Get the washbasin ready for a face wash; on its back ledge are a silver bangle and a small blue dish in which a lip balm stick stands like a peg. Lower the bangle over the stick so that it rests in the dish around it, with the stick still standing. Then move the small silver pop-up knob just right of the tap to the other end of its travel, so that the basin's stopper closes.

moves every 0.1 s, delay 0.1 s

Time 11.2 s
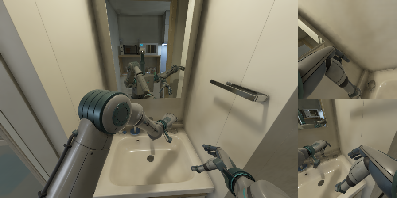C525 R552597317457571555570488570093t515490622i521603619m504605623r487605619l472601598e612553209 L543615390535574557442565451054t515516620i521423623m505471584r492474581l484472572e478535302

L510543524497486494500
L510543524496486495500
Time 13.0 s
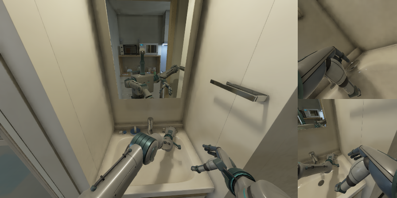C525 R552597317457571555570488570093t515490622i521603619m504605623r487605619l472601598e612553209 L552662416525576560471566430054t515516620i521423623m505471584r492474581l484472572e495586317

L499513498501501499500
L497511494
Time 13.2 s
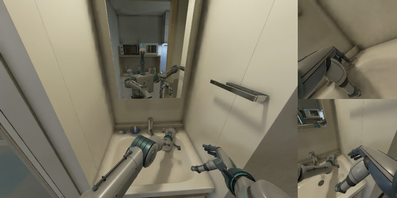C525 R552597317457571555570488570093t515490622i521603619m504605623r487605619l472601598e612553209 L552665417525576560471566430054t515516620i521423623m505471584r492474581l484472572e495590317

L496506490502500499500
L495503486503500499500
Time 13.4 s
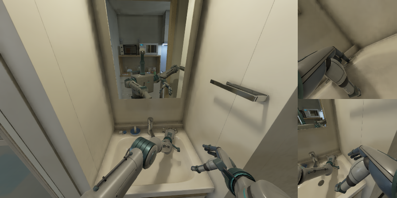C525 R552597317457571555570488570093t515490622i521603619m504605623r487605619l472601598e612553209 L551667416526575561471566431054t515516620i521423623m505471584r492474581l484472572e495591317

L494501485503500499500i500502500
L493501485502500499500i500501500
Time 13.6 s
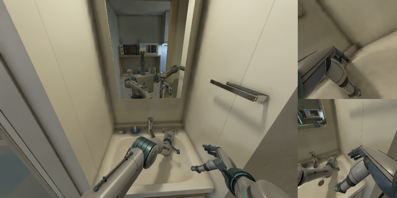C525 R552597317457571555570488570093t515490622i521603619m504605623r487605619l472601598e612553209 L550668413527573563472568433054t515516620i521422623m505471584r492474581l484472572e496589317

L493501485502500499500i500501499
L494502486502500499500i500499499
